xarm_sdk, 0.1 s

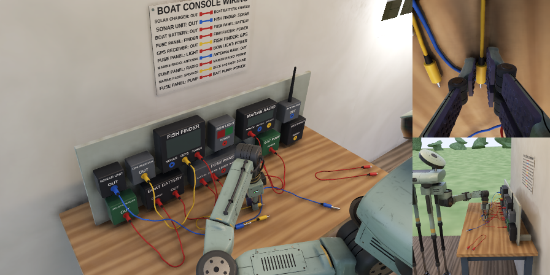R 613 -12 22, 1 -22 -97, 94 -32 9, 11. Base. Camera 52 596 853, 67 -48 -56, -58 -82 1
arm.set_servo_cartesian([613.0, -11.8, 22.1, 174.8, 11.9, 70.0])
arm.set_gripper_position(81)
base.move(0.0, 0.0, 0.0)

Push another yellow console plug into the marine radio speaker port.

arm.set_servo_cartesian([606.4, -19.4, 45.1, 174.8, 11.9, 71.0])
arm.set_gripper_position(2)
base.move(-0.1, 0.1, 0.0)
